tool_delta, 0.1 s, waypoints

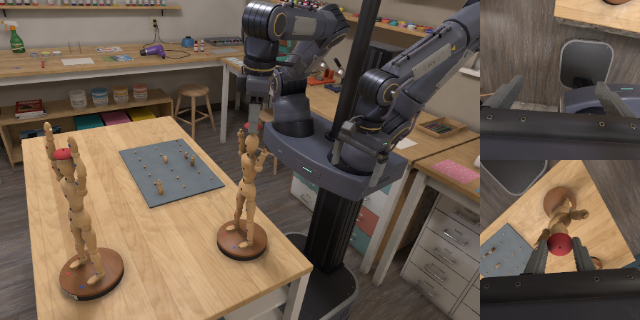R 53 321 697, -1 100 0, -1 0 -100, 36. L 327 441 709, 0 100 0, -58 0 81, 110. Base. Camera 707, 4 52 85, 100 -7 0

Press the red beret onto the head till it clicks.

R503499507500500501464 L500501500500500500500 B500501500
